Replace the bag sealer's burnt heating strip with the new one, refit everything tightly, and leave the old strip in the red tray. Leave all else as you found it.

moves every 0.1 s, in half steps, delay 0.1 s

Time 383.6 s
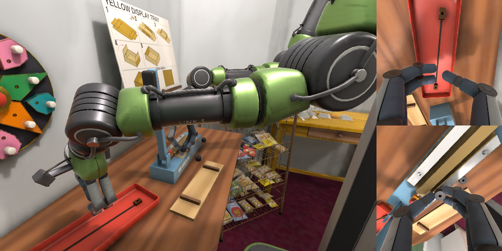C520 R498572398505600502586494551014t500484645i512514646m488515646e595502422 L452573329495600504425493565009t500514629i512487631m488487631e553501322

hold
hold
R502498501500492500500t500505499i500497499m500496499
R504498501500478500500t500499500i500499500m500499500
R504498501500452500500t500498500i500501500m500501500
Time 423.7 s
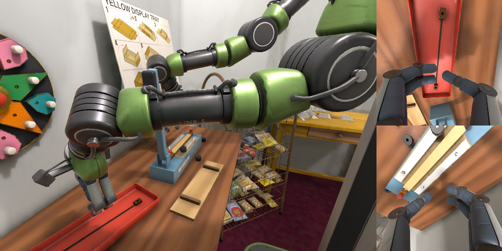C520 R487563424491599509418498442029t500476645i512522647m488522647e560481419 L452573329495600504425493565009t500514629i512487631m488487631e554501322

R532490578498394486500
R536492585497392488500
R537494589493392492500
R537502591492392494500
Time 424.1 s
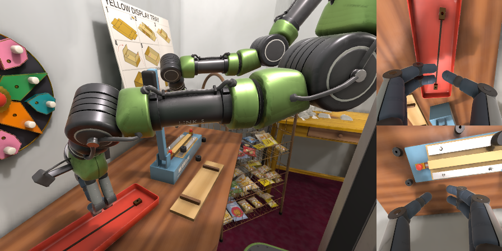C520 R491562436496600503468501405029t500476645i512522647m488522647e574493424 L452573329495600504425493565009t500514629i512487631m488487631e553501322

R537512589492392494500
R532528580494392495500
R525544570497392497500
R519560557498394499500
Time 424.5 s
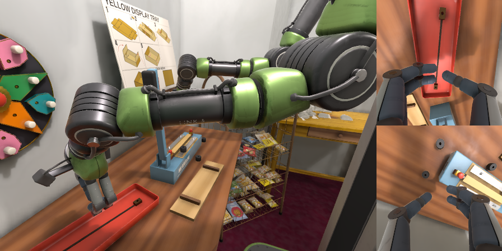C520 R497564451500600496531496405029t500476645i512522647m488522647e589500431 L452573329495600504425493565009t500514629i512487631m488487631e553501322

R513572544500396500500
R509572531502412499500
R504562520502430501500
R503540510501456502500
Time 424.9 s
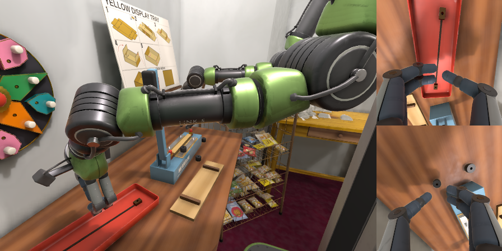C520 R499576459505600496580494440029t500476645i512522647m488522647e594502434 L452573329495600504425493565009t500514629i512487631m488487631e553501322

R501520504
R502506501
hold
hold
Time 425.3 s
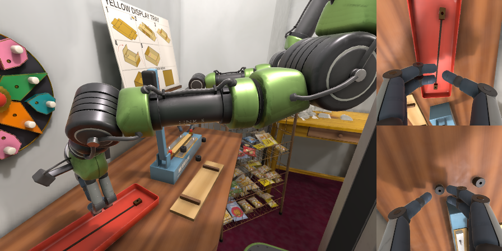C520 R499581460505600497590494456029t500476645i512522647m488522647e594502435 L452573329495600504425493565009t500514629i512487631m488487631e553501322

hold
R504510499t500499500i500501500m500501500
R503520497
R503526497
R501526498
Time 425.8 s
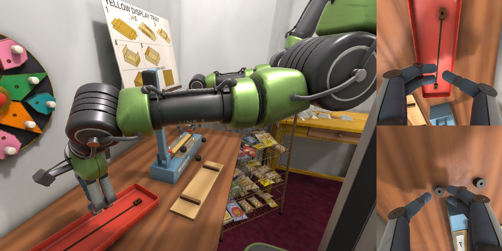C520 R500583460505600497590495456030t500476645i512523647m488523647e594502435 L452573329495600504425493565009t500514629i512487631m488487631e553501322

R502520499
R502514499
hold
R502502501
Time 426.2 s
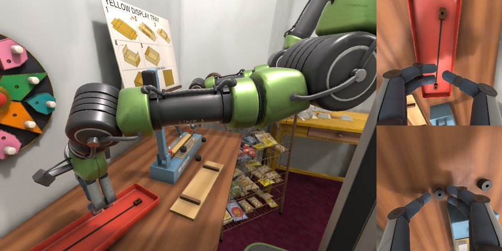C520 R500587460505600497590494456030t500476645i512523647m488523647e593502435 L452573329495600504425493565009t500514629i512487631m488487631e553501322

hold
hold
Rt500508500i500495500m500495500
Rt500510500
Rt500505500i500495500m500495500
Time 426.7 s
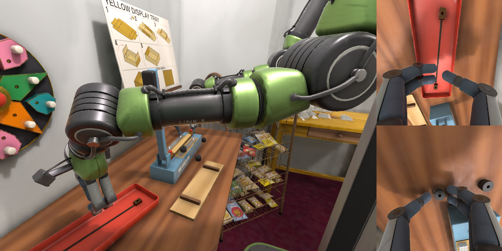C520 R500587460505600497590495456029t500477645i512522647m488522647e593502435 L452573329495600504425493565009t500514629i512487631m488487631e553501322

Rt500505500i500495500m500495500
Ri500495500m500495500
Rt500501500i500499500m500499500
Rt500504498i500497499m500497499
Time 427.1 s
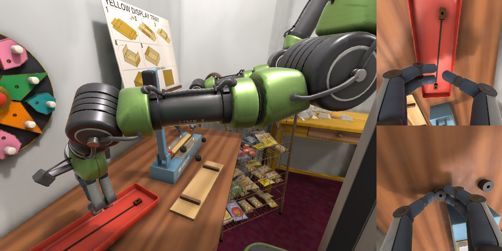C520 R500587460505600497590495456016t500484646i512517647m488517647e593502435 L452573329495600504425493565009t500514629i512487631m488487631e553501322

Rt500509496i500494497m500494497
Rt500511496i500492497m500492497
hold
Rt500510496i500492497m500492497
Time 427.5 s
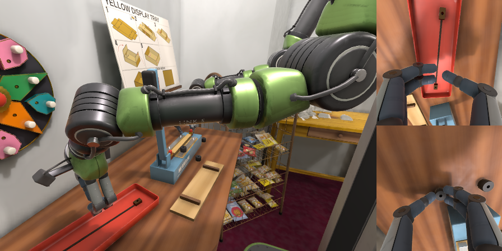C520 R500587460505600497590495456014t500485645i512516646m488516646e593502435 L452573329495600504425493565009t500514629i512487631m488487631e553501322

hold
R502496501
R502490501
R502488501500506500500
R502492499500518500500
R502490499500520500500
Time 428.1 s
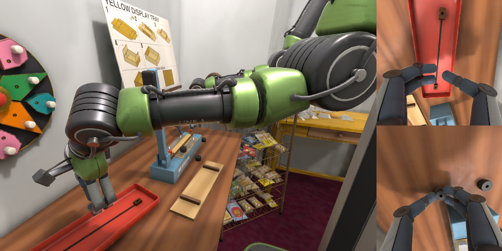C520 R500586460505600497589495456014t500486645i512516646m488516646e593502435 L452573329495600504425493565009t500514629i512487631m488487631e553501322

R502480499500516500500
R504464499500504500500
R505452496500496500500
R505440490500486500500
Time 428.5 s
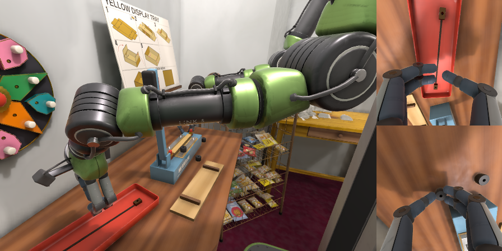C520 R500583460505600497585494448014t500486645i512516646m488516646e594502435 L452573329495600504425493565009t500514629i512487631m488487631e553501322

R503434482500480500500
R501430468499478498500
R497428455499480498500
R493434440499480498500
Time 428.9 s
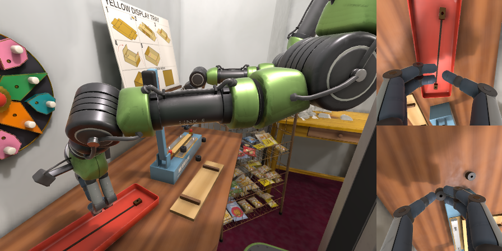C520 R500573457505600498590494456014t500486645i512516646m488516646e597503434 L452573329495600504425493565009t500514629i512487631m488487631e553501322

R491446428499482498500
R489462420500482500500
R486480417500486500500
R487494420500486500500
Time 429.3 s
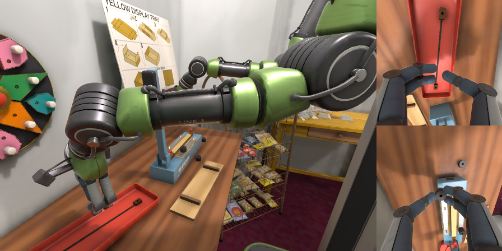C520 R498563446506600498594494466014t500486645i512516646m488516646e598503431 L452573329495600504425493565009t500514629i512487631m488487631e553501322

R487504429499488502500
R489512441499490502500
R490520453
R495524468498496501500
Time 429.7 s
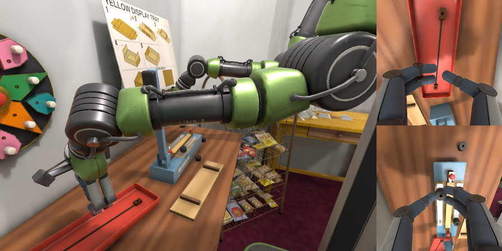C520 R496563433505600499596494473014t500486645i512516646m488516646e596503428 L452573329495600504425493565009t500514629i512487631m488487631e553501322

R499526484
R502520493
hold
R502504501
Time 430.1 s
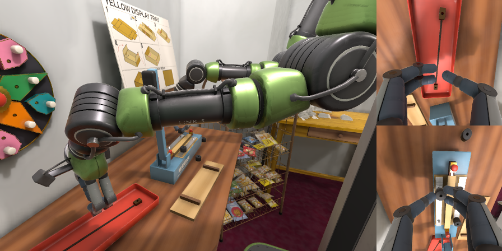C520 R495567429506600498597494475014t500486645i512516646m488516646e595503427 L452573329495600504425493565009t500514629i512487631m488487631e553501322

hold
hold
hold
R501498502
R501498504
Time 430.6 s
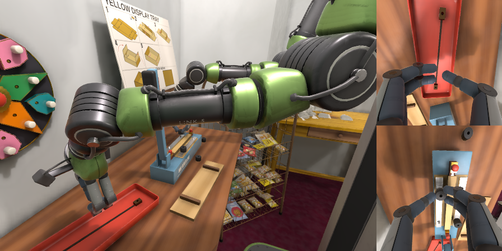C520 R495568429505600498597494475014t500486645i512516646m488516646e595503428 L452573329495600504425493565009t500514629i512487631m488487631e553501322

hold
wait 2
R502500501
R502502501
R501506502
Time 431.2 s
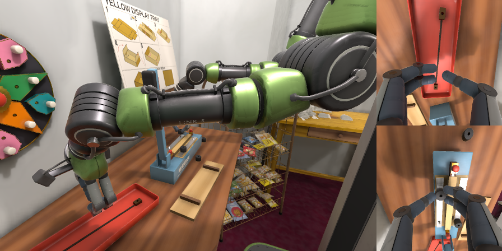C520 R494568429505600498597494475014t500486645i512516646m488516646e595503428 L452573329495600504425493565009t500514629i512487631m488487631e553501322

R501508502
R502510501
R502512501
R502512501
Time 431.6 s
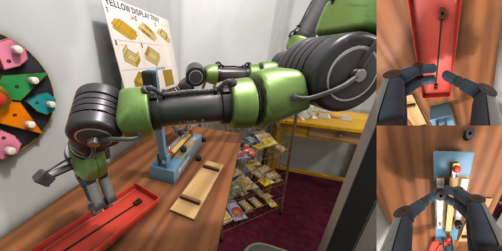C520 R494570429505600498597494475014t500486645i512516646m488516646e594503428 L452573329495600504425493565009t500514629i512487631m488487631e553501322

R502508501
hold
hold
hold
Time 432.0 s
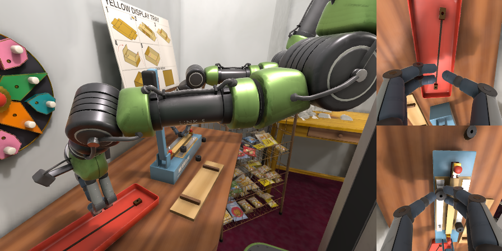C520 R494571429506600498597494475014t500486645i512516646m488516646e594502428 L452573329495600504425493565009t500514629i512487631m488487631e553501322

R503498503501524502500t500508497m500491497
R503498503501552502500
R506498505500586500500
R506498505500610500500
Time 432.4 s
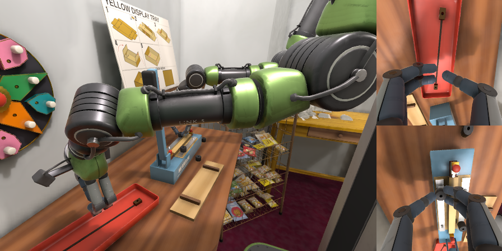C520 R494571429505600498593495464014t500485645i512516646m488516646e594502427 L452573329495600504425493565009t500514629i512487631m488487631e553501322

R506498505502626499500
R506498505502632499500
R507498502502634499500
R507498502502634499500
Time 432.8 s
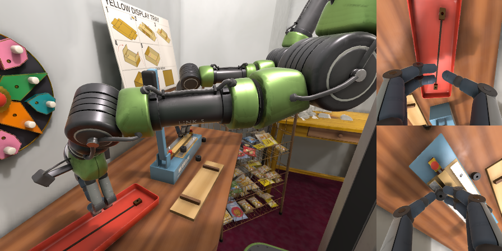C520 R495571430503600495549494413014t500485645i512516646m488516646e587500425 L452573329495600504425493565009t500514629i512487631m488487631e553501322

R507498502502634499500
R506498500502634499500
R506498500502634499500
R506498498501634498500
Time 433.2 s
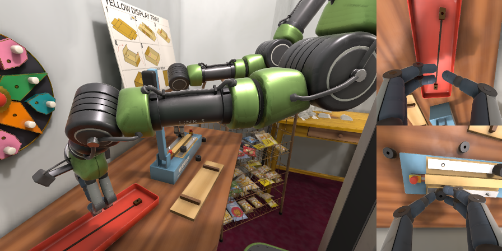C520 R496572430498600495472494404014t500485645i512516646m488516646e576494424 L452573329495600504425493565009t500514629i512487631m488487631e553501322

R506498498499632498500
R505498496500632500500
R503498497500634500500
R503498497500634500500
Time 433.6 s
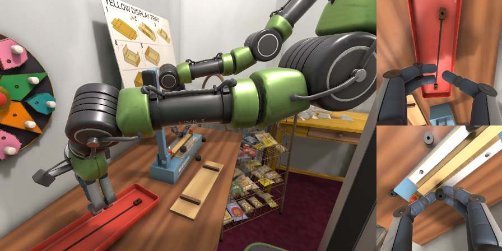C520 R496572429495600497413495452014t500485645i512516646m488516646e565487426 L452573329495600504425493565009t500514629i512487631m488487631e553501322

R503496497499634498500
R501496498500634500500
R501498496500634500500
R499498498500634500500
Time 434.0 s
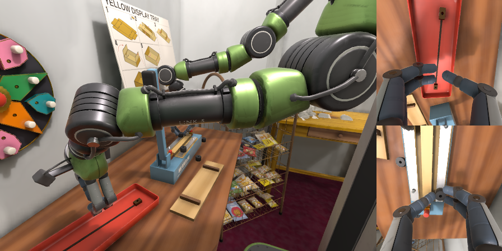C520 R496572429495600502404495528014t500485645i512515646m488516646e563485430 L452573329495600504425493565009t500514629i512487631m488487631e553501322

R499496498498634501500
R498496499498634501500
R498498499498634501500
R498498501500634500500
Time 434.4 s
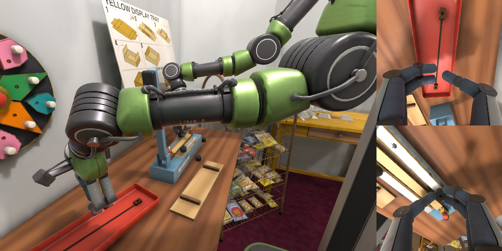C520 R495572428498600506453494588014t500485645i512515646m488516646e571491433 L452573329495600504425493565009t500514629i512487631m488487631e553501322

R498498501501632502500
R498496501501632502500
R497496503501634502500
R497498505501634502500
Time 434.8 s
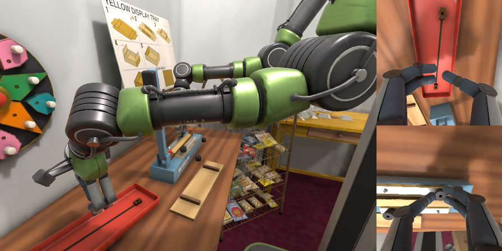C520 R495572428503600506529493595014t500485645i512515646m488516646e583498433 L452573329495600504425493565009t500514629i512487631m488487631e553501322

R499498504501634502500
R499496504501626504500
R499496502499588504500
R499496502499546504500
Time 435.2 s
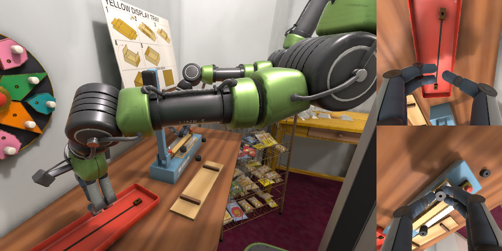C520 R494572429507600503588493547014t500485645i512515646m488516646e592502430 L452573329495600504425493565009t500514629i512487631m488487631e553501322

hold
hold
hold
hold
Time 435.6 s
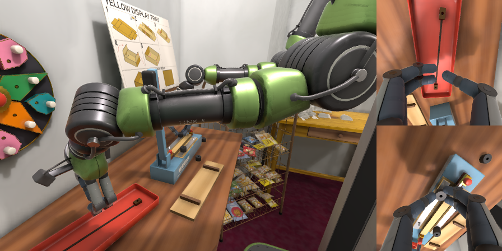C520 R494572429505600501596495528014t500485645i512516646m488517646e594502429 L452573329495600504425493565009t500514629i512487631m488487631e553501322

R504496501500492500500t500504498i500496499m500495498
R506496500500478500500t500499500i500499500m500499500
R506498500500450500500t500498500i500501500m500501500
R506498500500422500500t500498500i500503500m500503500
R506498500500396500500t500497500i500504500m500505500
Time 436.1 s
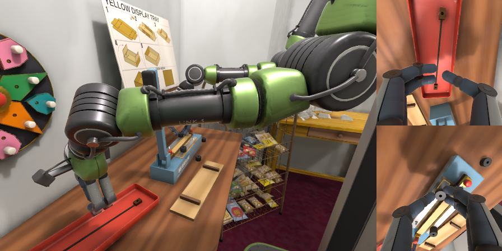C520 R495571429505600502592495538016t500483645i512516646m488517647e594502430 L452573329495600504425493565009t500514629i512487631m488487631e553501322

R504498501500380500500
R504498499498372501500m500502500
R504498499498368499500t500500499
R503498497498368499500
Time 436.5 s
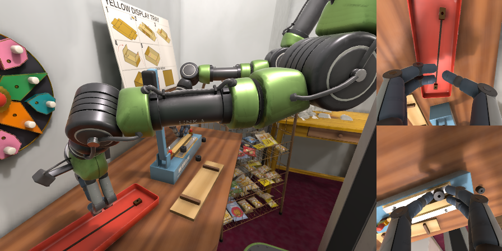C520 R495571429503600506550494586024t500480645i512520646m488521647e587500432 L452573329495600504425493565009t500514629i512487631m488487631e553501322

R504498499498368499500
R504498501498368501500
R504496501498370501500
R504496501499370498500
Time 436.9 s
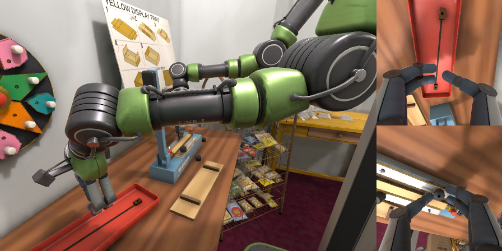C520 R495572429498600506474494596024t500480645i512520646m488521647e575494434 L452573329495600504425493565009t500514629i512487631m488487631e553501322

R504496501499370498500
R504496501499368498500
R504498501499368498500
R504498501500368500500t500501501
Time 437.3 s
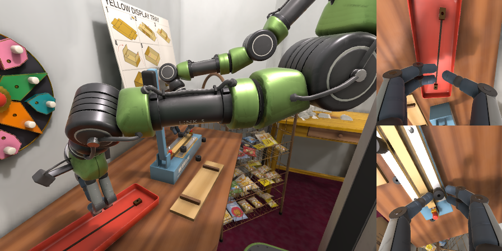C520 R495571429495600503414494551024t500479645i512520646m488521647e565486432 L452573329495600504425493565009t500514629i512487631m488487631e553501322

R504498501500370500500
R504496501500370500500
R502496501502370499500t500501500
R503498503502368499500t500501499
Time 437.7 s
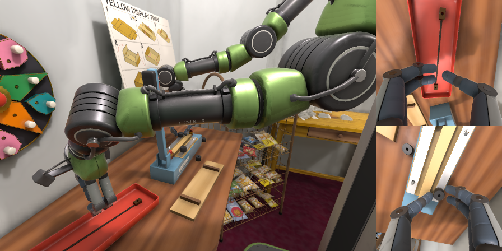C520 R495571429494600498403494477024t500480646i512520646m488521647e563485427 L452573329495600504425493565009t500514629i512487631m488487631e553501322

R503498503502368499500
R503498503502368499500
R502498501502368499500
R502498501502368499500
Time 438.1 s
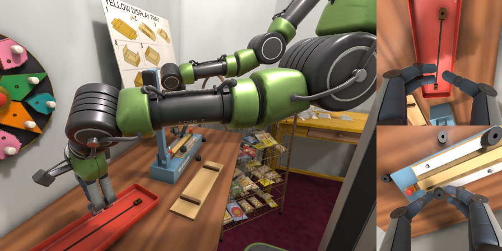C520 R495571429497600495447494415023t500480645i512520646m488521647e571491424 L452573329495600504425493565009t500514629i512487631m488487631e553501322

R502498501500370500500
R503498503501370502500
R502498501501370502500
R502498501501368502500
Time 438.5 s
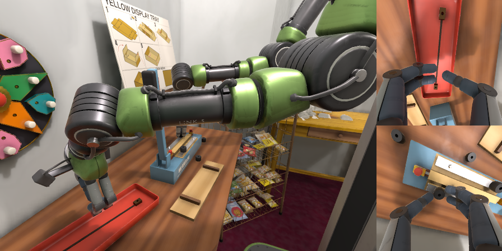C520 R495571429502600494522494403023t500480645i512520646m488521647e582498424 L452573329495600504425493565009t500514629i512487631m488487631e553501322

R502498501501370502500t500498501
R502500501501372502500
R501500502501378502500
R501498502501412504500t500499500
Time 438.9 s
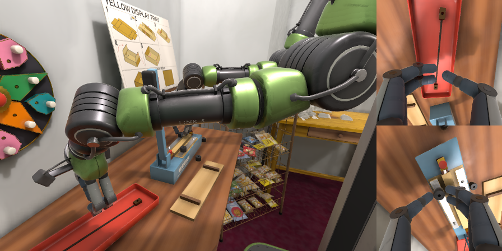C520 R495571429506600497584494446024t500479645i512520646m488521647e592502426 L452573329495600504425493565009t500514629i512487631m488487631e553501322

R499496502501452504500i500501500
Rt500499500
hold
hold
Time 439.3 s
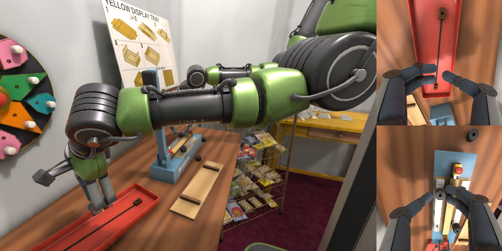C520 R495571429505600500598495481026t500478645i512521647m488521647e595503428 L452573329495600504425493565009t500514629i512487631m488487631e553501322

hold
Rt500505500i500495500m500495500
hold
Rt500505500i500495500m500495500
Rt500505500i500495500m500495500
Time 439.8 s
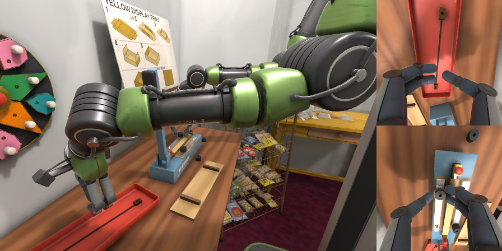C520 R495571429505600499598495481020t500481645i512518647m488518647e595503428 L452573329495600504425493565009t500514629i512487631m488487631e553501322

Rt500503499i500498499m500498499
Rt500505497i500497498m500496498
Rt500507497i500496498m500495498
Rt500508497i500495498m500494498
R504498501500510500500i500495499m500494498
R504498501500534500500
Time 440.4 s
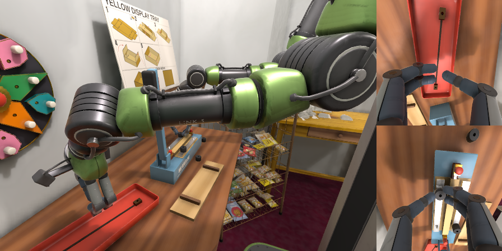C520 R495571429505600499598495481015t500484645i512515646m488516646e595503428 L452573329495600504425493565009t500514629i512487631m488487631e553501322

R504498501500564500500m500493498
R504498501500596500500m500494498
R504498501500618500500t500508497i500495498m500494498
R504498501500632500500t500509497i500494498m500494498
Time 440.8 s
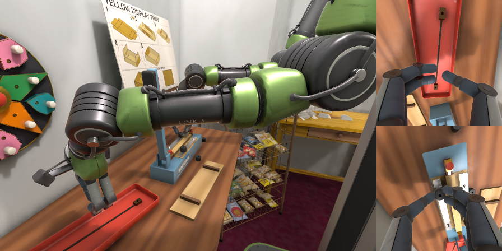C520 R495571429505600497583494445015t500483645i512515646m488515646e593502427 L452573329495600504425493565009t500514629i512487631m488487631e553501322

R504498501500636500500t500511496m500493498
R504498501502638499500
R504498501502636499500
R504498499502636499500
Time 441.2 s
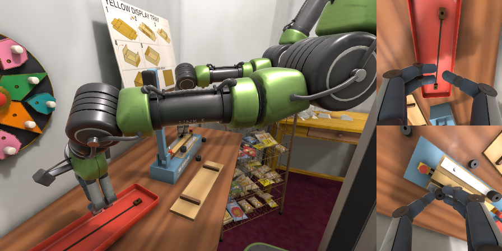C520 R495571429501600494519494402014t500484645i512514646m488515646e584498424 L452573329495600504425493565009t500514629i512487631m488487631e553501322

R504498499502636499500
R504498499499636498500
R504498499499636498500
R504498499499636498500
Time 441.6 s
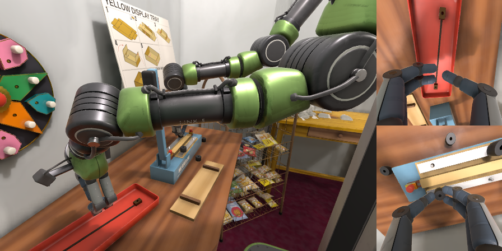C520 R495571429496600495443494418014t500484645i512514646m488515646e572492424 L452573329495600504425493565009t500514629i512487631m488487631e553501322

R501498498499636498500
R501498498499638498500
R501498498499638498500
R502498499498638499500
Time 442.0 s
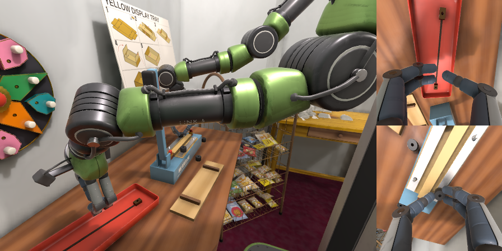C520 R496572429494600500402494483014t500483645i512514646m488515646e563485427 L452573329495600504425493565009t500514629i512487631m488487631e553501322

R500498500498636501500
R500498500498636501500
R500498500498636501500
R500498500498636501500
